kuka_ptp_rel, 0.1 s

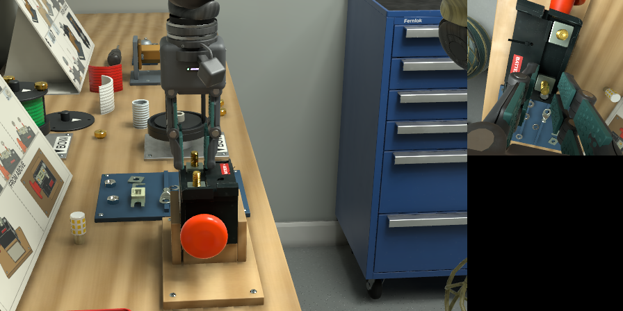R joints 150 -8 11 93 2 -55 -53, 767 -46 144, 0 0 -100, 91 -41 0, 28. Torso joints 523. Camera 1192 810 525, -46 -81 -38, -87 49 0

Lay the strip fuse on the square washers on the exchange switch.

PTP_REL {A1 0.26, A2 -0.09, A3 -0.10, A4 -0.08, A5 0.24, A6 -0.30, A7 -0.18}
GRIP(36.8)
